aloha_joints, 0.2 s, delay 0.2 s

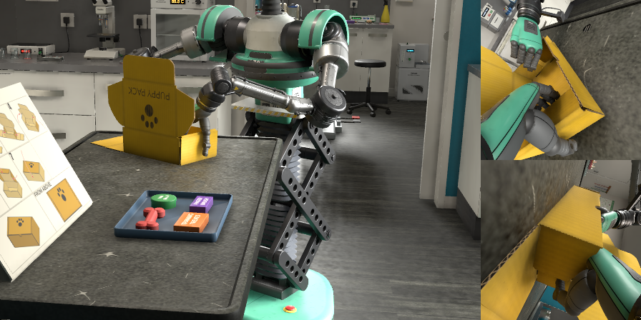R joints 53 58 -68 113 21 -17 -29, 568 -109 47, 91 1 -41, -1 100 1, 0, tips 17 36 108, 19 49 108, 6 45 63, -10 43 56, -22 42 51. L joints 54 27 -40 85 74 -86 -57, 532 83 26, 11 5 -99, 4 100 6, 71, tips 15 -3 124, 21 -89 125, 4 -89 125, -13 -89 122, -27 -92 108. Torso joints 259. Base. Camera 2000 1317 484, -78 -57 -25, -59 81 2
[0.944, 0.465, -0.697, 1.484, 1.285, -1.495, -0.998, 0.74, 0.015, -0.003, 0.124, 0.021, -0.089, 0.125, 0.004, -0.089, 0.125, -0.013, -0.089, 0.122, -0.027, -0.092, 0.108, 0.920, 1.016, -1.195, 1.969, 0.366, -0.290, -0.512, 0.00, 0.017, 0.036, 0.108, 0.019, 0.049, 0.108, 0.006, 0.045, 0.063, -0.010, 0.043, 0.056, -0.022, 0.042, 0.051, 0.259, 0.000, 0.000, 0.000]

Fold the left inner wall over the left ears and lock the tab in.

[0.886, 0.482, -0.612, 1.506, 1.363, -1.423, -1.054, 0.79, 0.016, -0.001, 0.124, 0.021, -0.092, 0.125, 0.004, -0.092, 0.125, -0.013, -0.092, 0.122, -0.028, -0.093, 0.107, 0.842, 0.998, -1.138, 1.954, 0.270, -0.265, -0.495, 0.00, 0.020, 0.058, 0.092, 0.024, 0.032, 0.093, 0.006, 0.045, 0.063, -0.010, 0.042, 0.056, -0.021, 0.041, 0.052, 0.259, 0.000, 0.000, 0.000]
